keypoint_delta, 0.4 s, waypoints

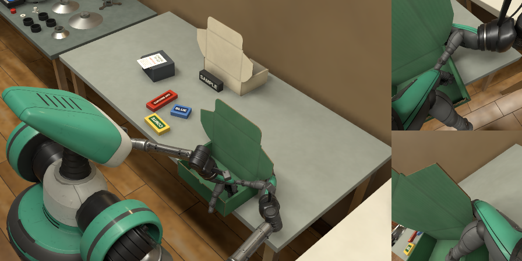R 198 1206 1095, -65 18 74, 75 3 66, 96, tips 6 -11 122, 21 105 124, 4 106 125, -13 107 121, -28 104 102. L 103 1250 994, -2 94 -35, -74 -25 -63, 96, tips 15 12 123, 21 -106 124, 4 -104 126, -12 -107 122, -28 -104 102. Base. Camera 2066, 1 68 73, 100 -1 0

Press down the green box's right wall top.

R520476474503497504496492498t507498501i500500500r500500500l500501499 L496493505497493494496500492t499500500i500500500m501496499r499499499l500500500 B500500500
